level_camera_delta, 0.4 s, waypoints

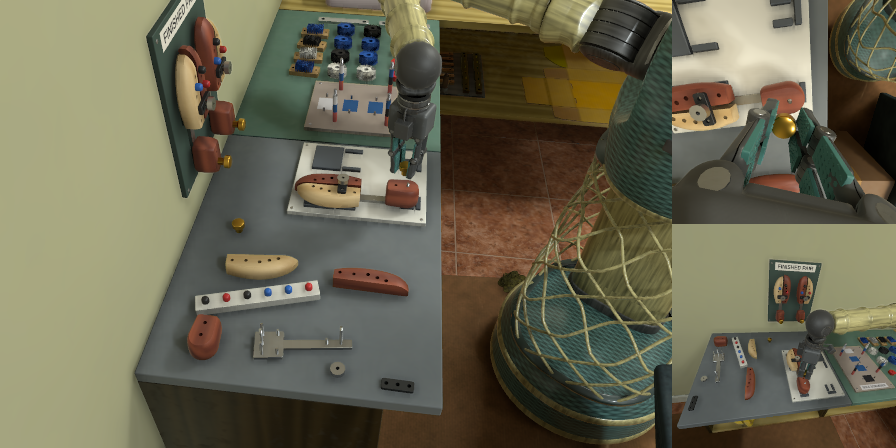R 161 816 985, 0 100 0, 86 -1 -50, 25. Base. Camera 953, 1 71 70, 100 -2 0

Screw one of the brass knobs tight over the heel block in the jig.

R511499509500484500475 B500500500
